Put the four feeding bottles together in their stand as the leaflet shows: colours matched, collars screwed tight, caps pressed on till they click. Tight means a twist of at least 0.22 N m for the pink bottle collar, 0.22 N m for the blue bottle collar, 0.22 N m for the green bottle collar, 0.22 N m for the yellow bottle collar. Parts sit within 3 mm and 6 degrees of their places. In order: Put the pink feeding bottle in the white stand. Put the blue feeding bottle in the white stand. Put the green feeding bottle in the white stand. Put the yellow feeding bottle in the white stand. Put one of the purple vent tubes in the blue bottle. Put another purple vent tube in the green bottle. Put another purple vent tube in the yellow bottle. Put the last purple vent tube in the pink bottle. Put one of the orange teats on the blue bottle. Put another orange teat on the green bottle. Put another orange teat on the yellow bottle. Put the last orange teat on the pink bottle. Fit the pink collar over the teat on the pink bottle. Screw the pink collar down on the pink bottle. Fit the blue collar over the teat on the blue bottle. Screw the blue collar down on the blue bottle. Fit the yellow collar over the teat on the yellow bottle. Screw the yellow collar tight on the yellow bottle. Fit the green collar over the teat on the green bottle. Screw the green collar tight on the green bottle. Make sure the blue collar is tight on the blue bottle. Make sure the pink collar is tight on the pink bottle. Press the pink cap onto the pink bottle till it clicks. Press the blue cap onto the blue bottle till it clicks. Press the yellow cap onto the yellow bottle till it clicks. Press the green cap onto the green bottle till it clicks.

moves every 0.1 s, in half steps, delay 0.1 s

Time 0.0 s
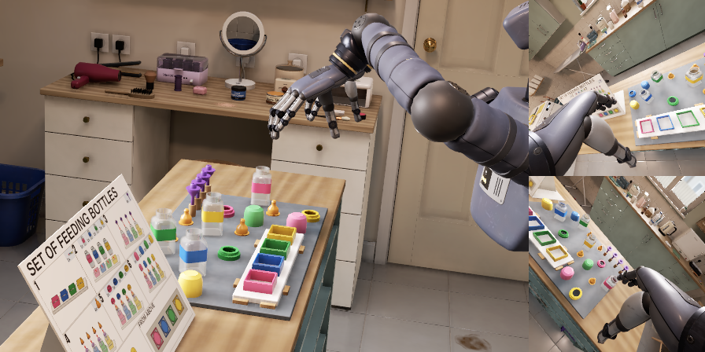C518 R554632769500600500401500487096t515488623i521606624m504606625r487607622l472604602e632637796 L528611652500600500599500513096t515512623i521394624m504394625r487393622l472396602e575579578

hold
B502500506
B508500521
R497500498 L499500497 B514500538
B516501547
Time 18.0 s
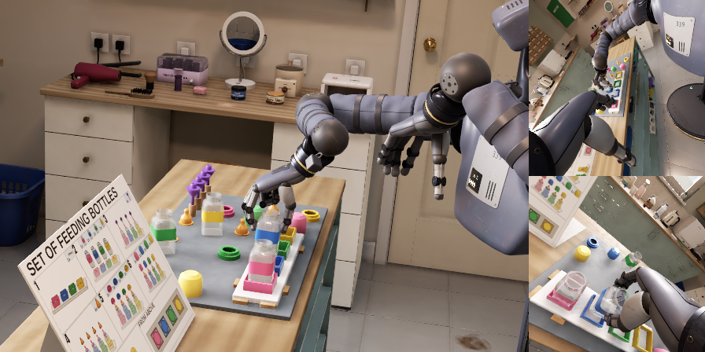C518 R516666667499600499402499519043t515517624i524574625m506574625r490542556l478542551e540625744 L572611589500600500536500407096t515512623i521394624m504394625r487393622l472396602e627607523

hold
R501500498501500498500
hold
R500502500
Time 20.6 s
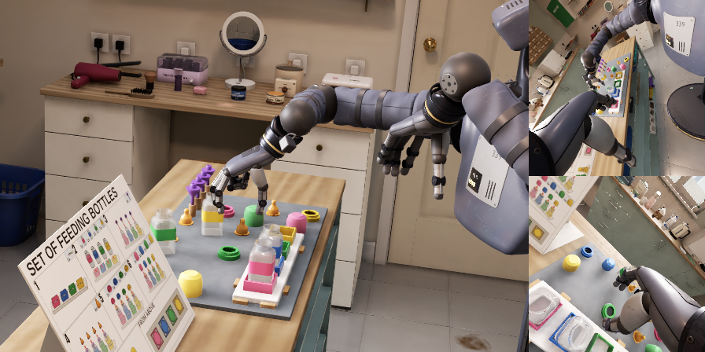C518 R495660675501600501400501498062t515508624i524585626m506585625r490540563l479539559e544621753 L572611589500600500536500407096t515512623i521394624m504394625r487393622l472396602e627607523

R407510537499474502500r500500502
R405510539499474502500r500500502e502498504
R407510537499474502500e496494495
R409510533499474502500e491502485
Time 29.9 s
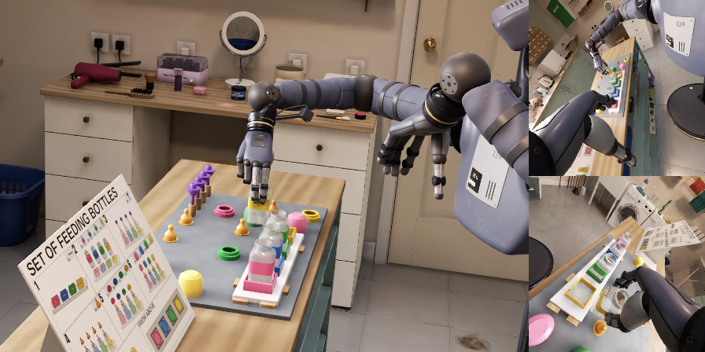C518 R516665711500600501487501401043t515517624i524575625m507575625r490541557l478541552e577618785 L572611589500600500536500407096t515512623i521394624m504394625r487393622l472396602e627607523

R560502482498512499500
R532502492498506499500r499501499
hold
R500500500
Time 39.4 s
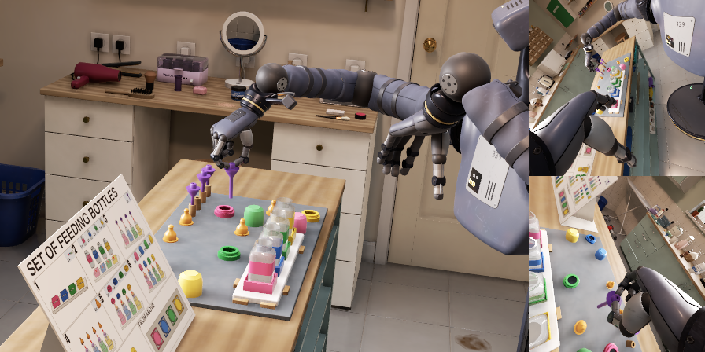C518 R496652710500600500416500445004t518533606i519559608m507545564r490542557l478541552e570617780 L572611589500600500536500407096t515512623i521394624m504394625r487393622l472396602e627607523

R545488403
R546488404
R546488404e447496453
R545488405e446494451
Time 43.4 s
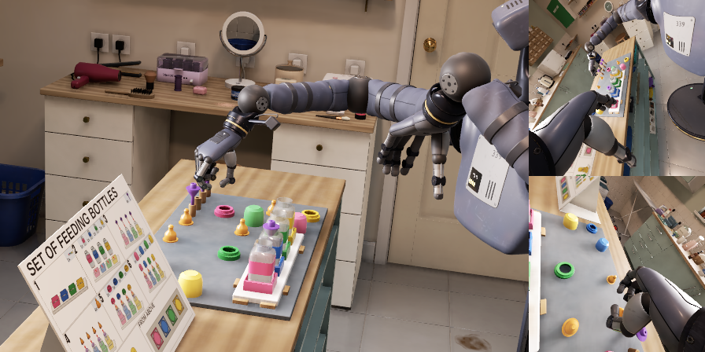C518 R482668726500600500420500440012t517527606i518566608m507544575r490540566l479539560e569620780 L572611589499600500536500407096t515512623i521394624m504394625r487393622l472396602e627607523

R448514590500498500500
R459510574500498500500
R470506552502498501500
R484502528
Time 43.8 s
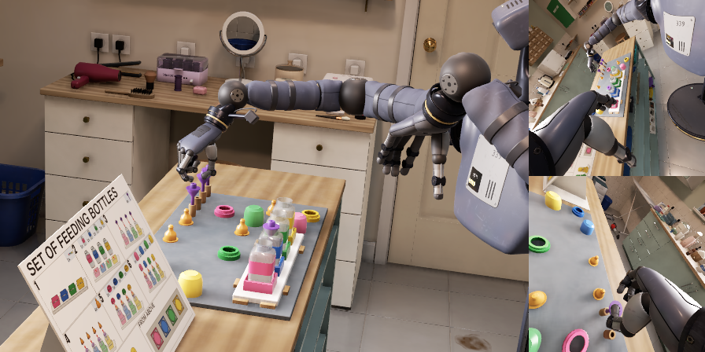C518 R472671743500600499421500438012t517527606i518566608m507544575r490540566l479539560e566622777 L572611589500600500536500407096t515512623i521394624m504394625r487393622l472396602e627607523

hold
hold
hold
R500512500
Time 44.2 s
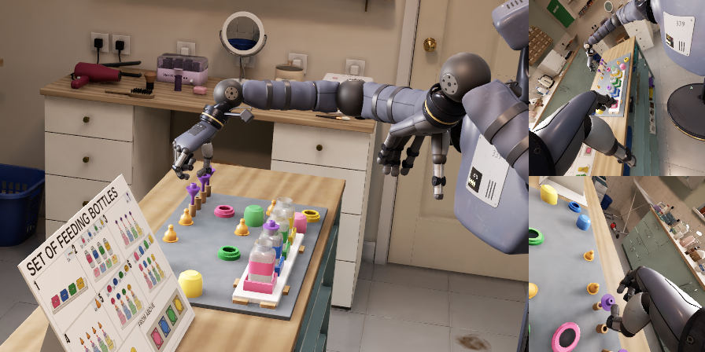C518 R471671746500600500421500438012t517527606i518566608m507544575r490540566l479539560e566622777 L572611589500600500536500407096t515512623i521394624m504394625r487393622l472396602e627607523

R500524500t500504500i500496500
R500528500t500505500i500495500
R500526500i500495500
R500516500i501495500
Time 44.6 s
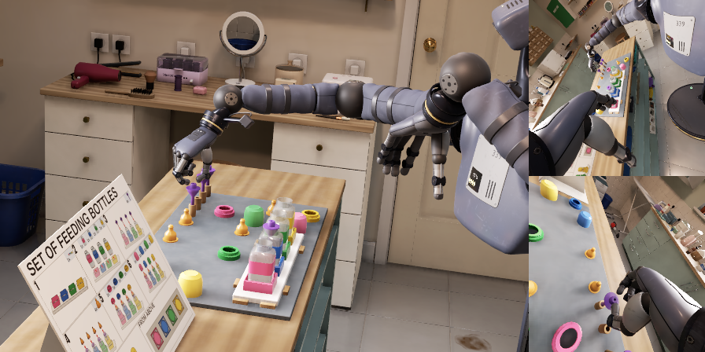C518 R471676746500600500421500438007t517531606i518562608m507544575r490540566l479539560e566623777 L572611589500600500536500407096t515512623i521394624m504394625r487393622l472396602e627607523

Rt500502500i500495500
Rt500498500i500499500
R500500500500498500500t500500499i500499499m500500499r500500499l500500499
Rt501502498i501497498m500500497r500500497l500500497
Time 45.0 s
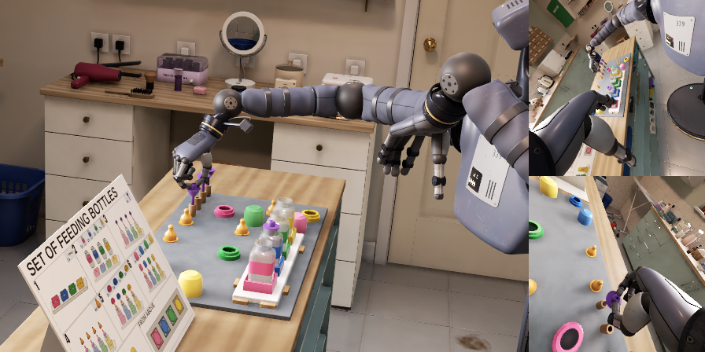C518 R471677746500600500421500438005t517531607i518559608m507544574r490540566l479539560e566624777 L572611589500600500536500407096t515512623i521394624m504394625r487393622l472396602e627607523

Rt501503498
Rt501504499i501496499m500500497r500500497l501500497
R501492498t500503499m500500497r500500497
R501484498m500500497r500500497l501501498
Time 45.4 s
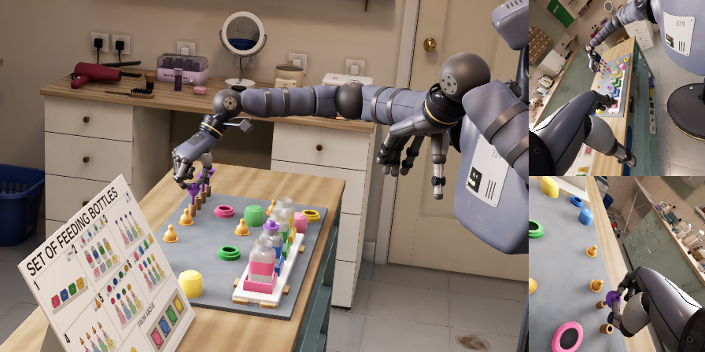C518 R471677746500600500422500438003t518533606i519558608m507544571r490540562l479539556e566624777 L572611589500600500536500407096t515512623i521394624m504394625r487393622l472396602e627607523

R500476500i500496498m500500497r500500497l500500498
R500472500m500500497l500500498
R500468500
R502464501m500500497r499501499l500501499
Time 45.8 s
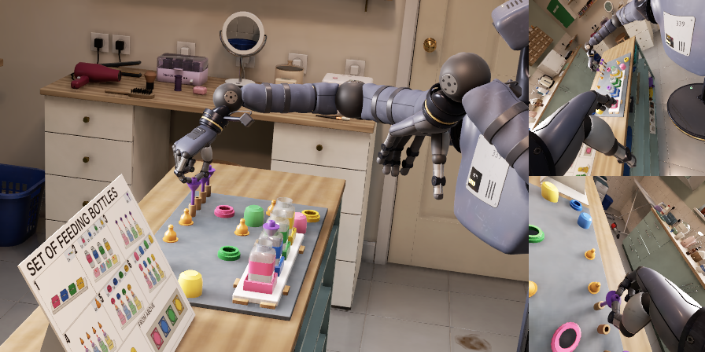C518 R471671745500600500422500438003t518533606i518558608m507544567r491540559l479539554e566622777 L572611589500600500536500407096t515512623i521394624m504394625r487393622l472396602e627607523

R502458501
R501448498
R510436488m500501500r500501499l500501499e504480505
R523430472500498500500e511476509
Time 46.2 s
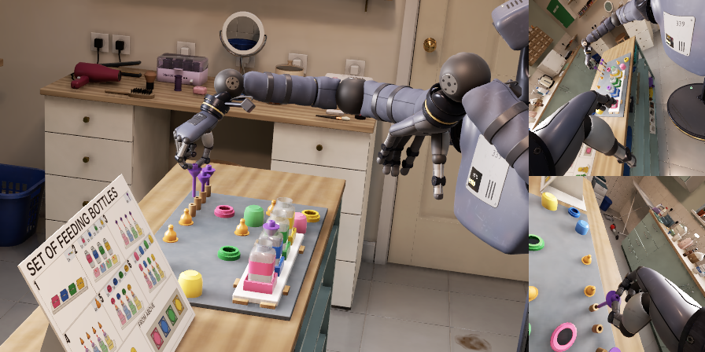C518 R471661745500600500422500438003t518533606i518558608m507544564r490541559l479540553e566619778 L572611589500600500536500407096t515512623i521394624m504394625r487393622l472396602e627607523

R541442453500496500500e517482514
R556460436498494499500e522488517
R562478428498494499500
R564490425500494500500
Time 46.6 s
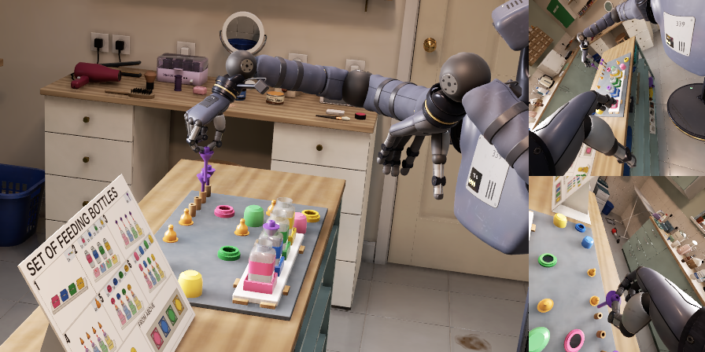C518 R481650734499600500424499435003t518534606i518558608m507545565r490541558l478541552e571616781 L572611589500600500536500407096t515512623i521394624m504394625r487393622l472396602e627607523

R565496423501492498500
R565496423499492497500
R565496423498494499500
R565494423500494500500
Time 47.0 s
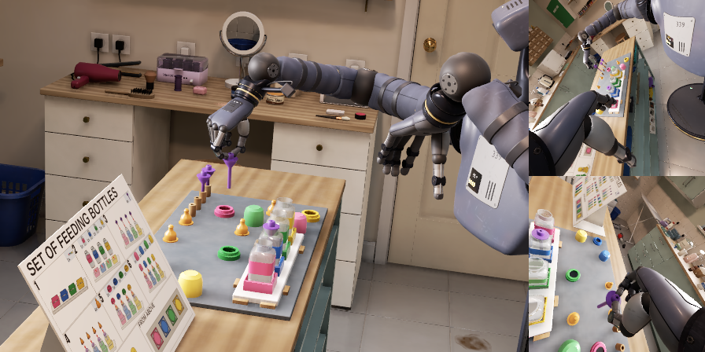C518 R495649717500600500427500431003t518534606i518558608m507545565r490541558l478541552e573616782 L572611589500600500536500407096t515512623i521394624m504394625r487393622l472396602e627607523

R565494426500492500500
R564496425498492499500
R564496425498494499500
R562496428498494499500e478494486
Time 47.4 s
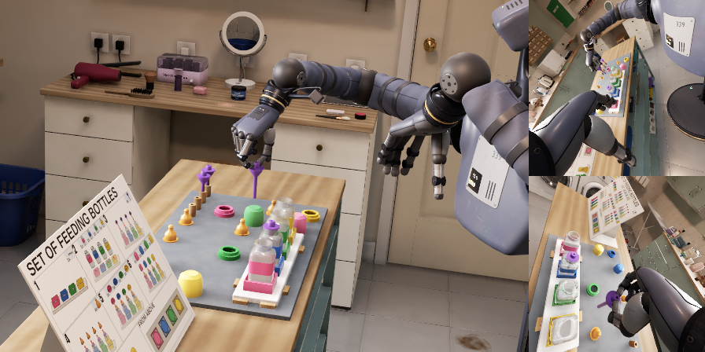C518 R510648700500600500431500428003t518534606i518558608m507545565r490541558l478541552e571616781 L572611589500600500536500407096t515512623i521394624m504394625r487393622l472396602e627607523

R550496442500494500500
R535498458
R518498480
R506500494
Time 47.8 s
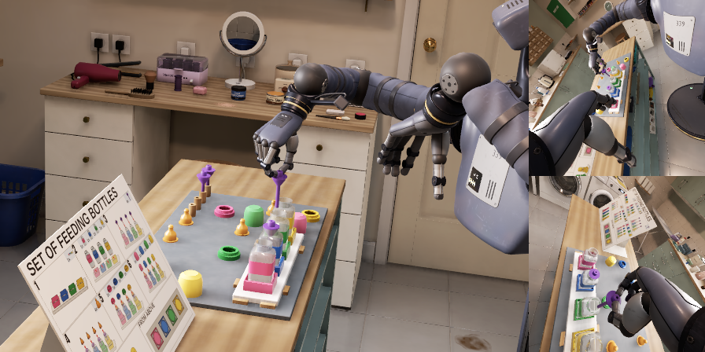C518 R519647688499600500433500426003t518534606i518558608m507545565r490541558l478541552e567615779 L572611589500600500536500407096t515512623i521394624m504394625r487393622l472396602e627607523

R500500500
hold
R500504500
R499520502
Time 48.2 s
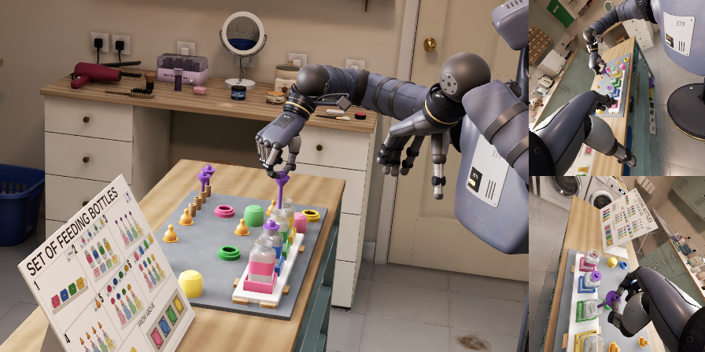C518 R520647688499600500433500426003t518534606i518558608m507545565r490541558l478541552e567615779 L572611589500600500536500407096t515512623i521394624m504394625r487393622l472396602e627607523

R498542503
R496564502t499502499i501495497r500501499
R500576500
R500568500
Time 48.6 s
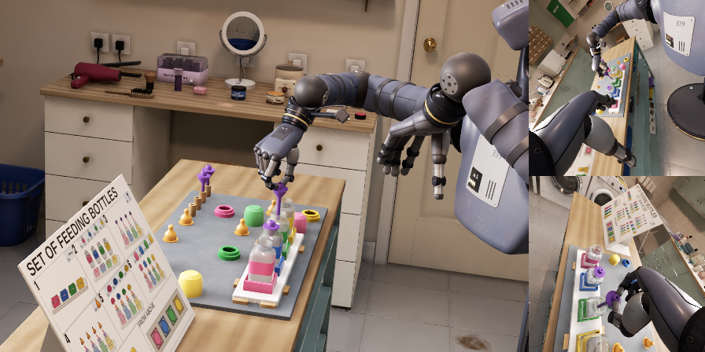C518 R519658689500600500433500426003t517534606i518558608m507545565r490542557l478541552e568619779 L572611589500600500536500407096t515512623i521394624m504394625r487393622l472396602e627607523

R502550501t500501499i501496498
R502524501500498500500t500501500i500499500
R500506500t500499500i500501500
R500500500500498500500t500498500i499502500
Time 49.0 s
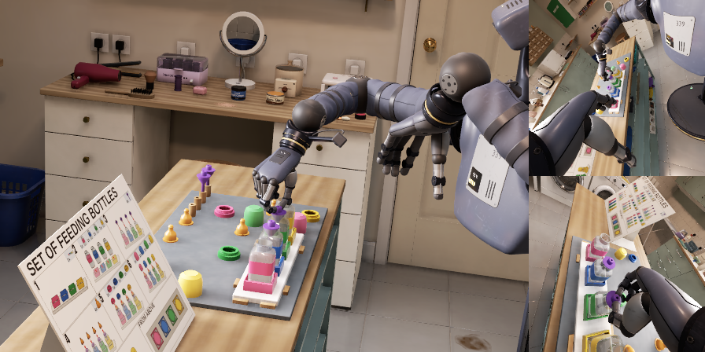C518 R519667689500600500434500425004t517533606i518559608m507545565r490542557l478541552e569620780 L572611589500600500536500407096t515512623i521394624m504394625r487393622l472396602e627607523

Rt500496499i499503499
Rt500495501i499504499
Rt500496500i499506500m500499504r500499502l500499503
Rm500499507r500498506
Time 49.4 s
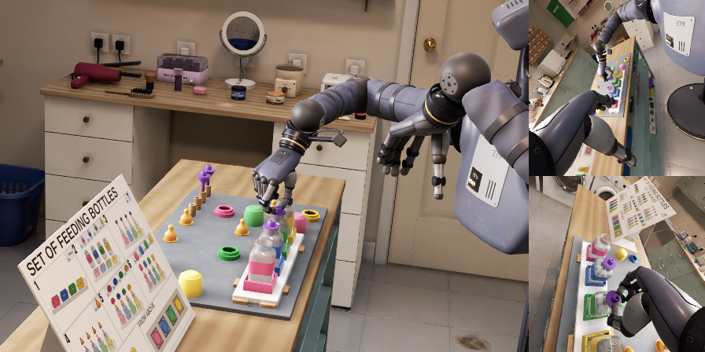C518 R519667689500600500434500425011t517528607i518563607m507545565r490542557l478541552e569620780 L572611589500600500536500407096t515512623i521394624m504394625r487393622l472396602e627607523

R500496500m500499507
R499482502m500500505l500500502
R495468508t500501500r500500502
R484472532r500500502l500500502
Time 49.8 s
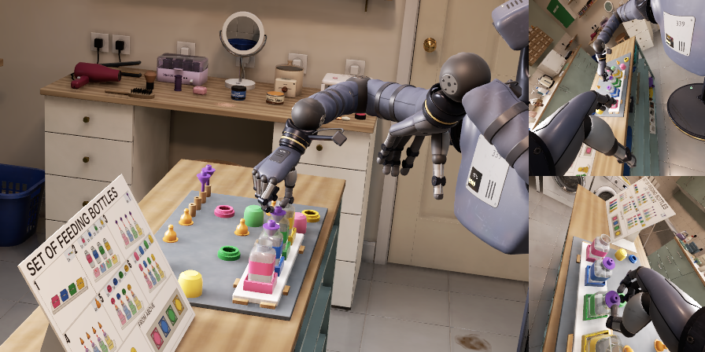C518 R519664689500600500434500425013t517527606i517567608m507543573r490540563l478540556e569619780 L572611589500600500536500407096t515512623i521394624m504394625r487393622l472396602e627607523

R470486557i500499500r500500502
R461500575498502499500r500500502l500500502
R454508585
R451512590500502500500l501500501
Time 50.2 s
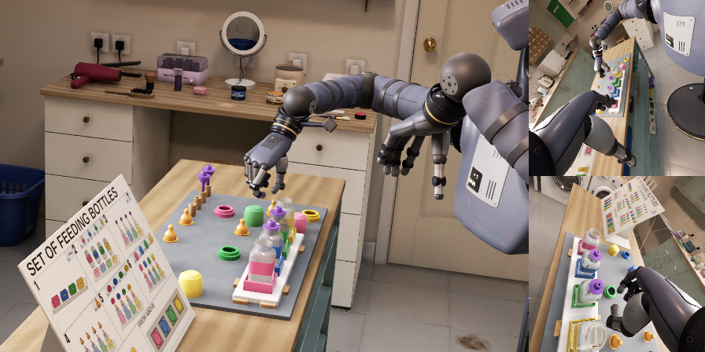C518 R512662702500600500434500425012t517528606i517566608m507544574r490540565l478540558e577617785 L572611589500600500536500407096t515512623i521394624m504394625r487393622l472396602e627607523

R452512588l501499501
R452512588
R452512588500502500500
R454512589
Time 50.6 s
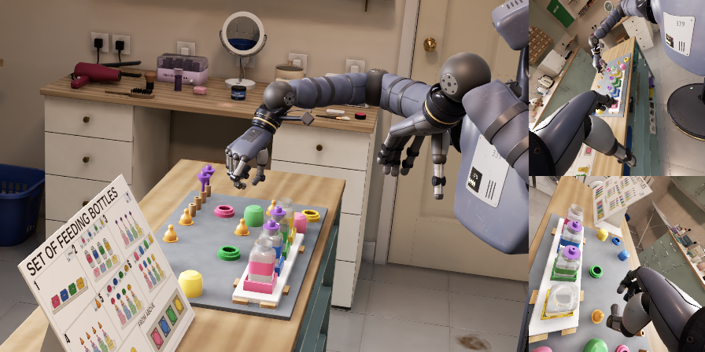C518 R501665722500600499433500426012t517528606i517566608m507544574r490540566l479539559e581616787 L572611589500600500536500407096t515512623i521394624m504394625r487393622l472396602e627607523

R452510588
R452510588502502501500
R452512588
R452512588e479502491
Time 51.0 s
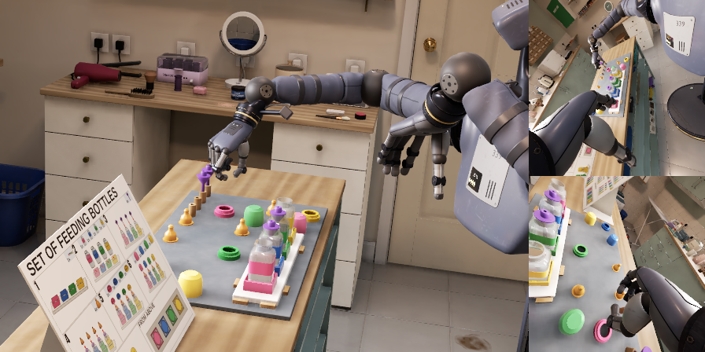C518 R490667742500600500432500427012t517528606i517566608m507544574r490540566l479539559e579618786 L572611589499600500536500407096t515512623i521394624m504394625r487393622l472396602e627607523

R452512588500502500500
R452510588
R455512583
R463508567502502501500
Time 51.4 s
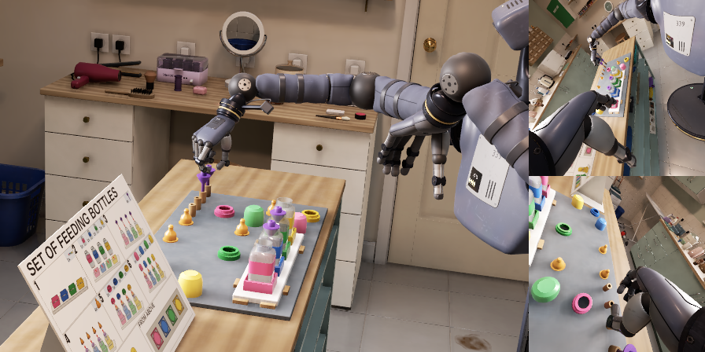C518 R480670761500600499431499427012t517528606i517566608m507544574r490540566l479539559e571620781 L572611589499600500536500407096t515512623i521394624m504394625r487393622l472396602e627607523

R474506547
R488502526
hold
hold
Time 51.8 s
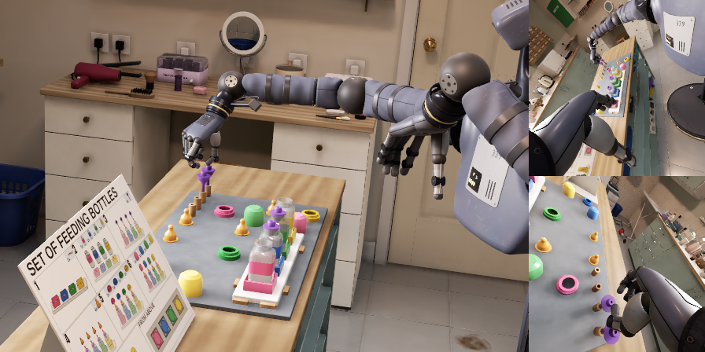C518 R475671770500600499431499428012t517528606i517566608m507544574r490540566l479539559e567621778 L572611589500600500536500407096t515512623i521394624m504394625r487393622l472396602e627607523

hold
R500512500
R500524500t500504500i500496500
R500528500t500505500i500495500
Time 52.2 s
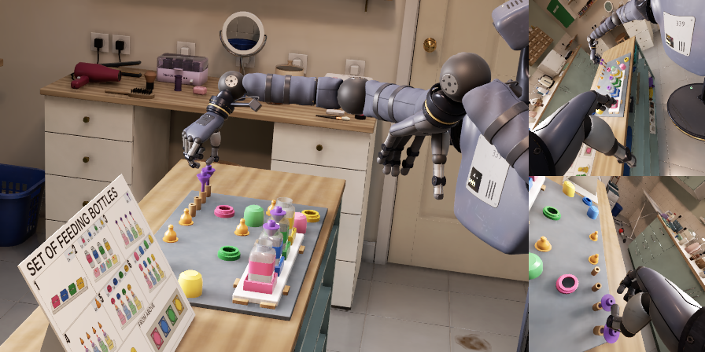C518 R475673770500600500431500428012t517528606i517566608m507544574r490540566l479539559e567621778 L572611589500600500536500407096t515512623i521394624m504394625r487393622l472396602e627607523

R500524500i501495500
R503514499i501495500
R501504498t500501500i501495500m499500501
Rt500498500i500499500
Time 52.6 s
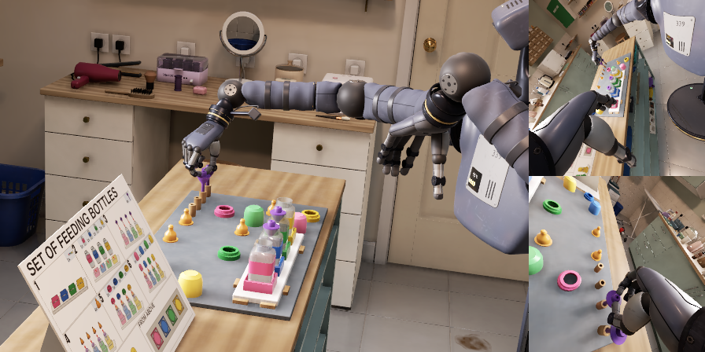C518 R475677770500600500431500428004t517532606i518559608m507544574r490540566l479539559e567622778 L572611589500600500536500407096t515512623i521394624m504394625r487393622l472396602e627607523

R500502500501500498500t501501498i500498498m500500499r500500499l500500499
Rt501502498m500500497r500500497l500500497
Rt501504499i501496499l501500497
R500498500m500500497r500500497
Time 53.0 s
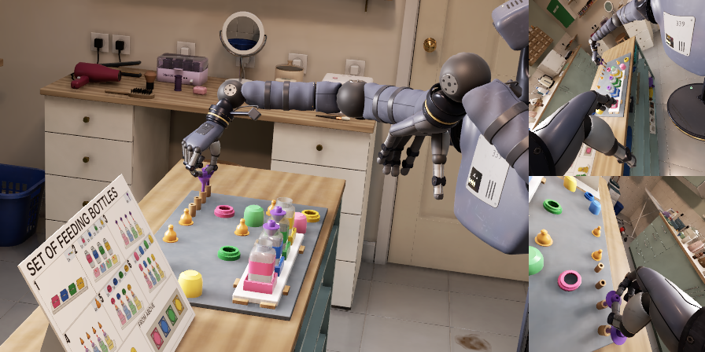C518 R475677770500600500431500428003t518533605i518558607m506544572r490540564l479539557e567623778 L572611589500600500536500407096t515512623i521394624m504394625r487393622l472396602e627607523

R500492500t500503499m500500497r500500497l501501498
R500484500i500496498m500500497r500500497l500500498
R500476500m500500497r500500497l500500498
R500472500m500500497r500501498l500501498
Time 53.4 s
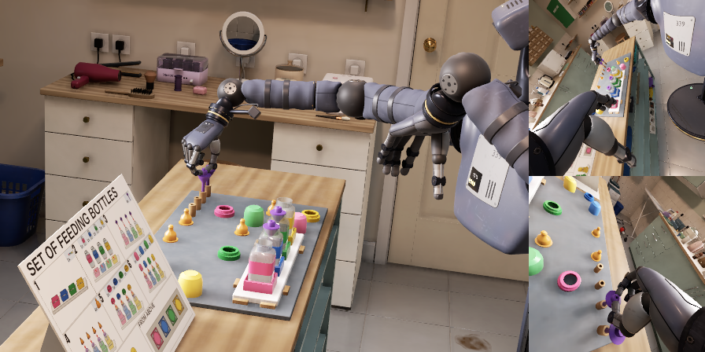C518 R475675770500600500431500428002t518533606i518558608m506544568r490540560l479540554e567622778 L572611589500600500536500407096t515512623i521394624m504394625r487393622l472396602e627607523

R500468500
R500464500t500501500i501497499m500501498l500501499
R502456501m500501500r499501500l500500501
R504448498t499501499m500500501
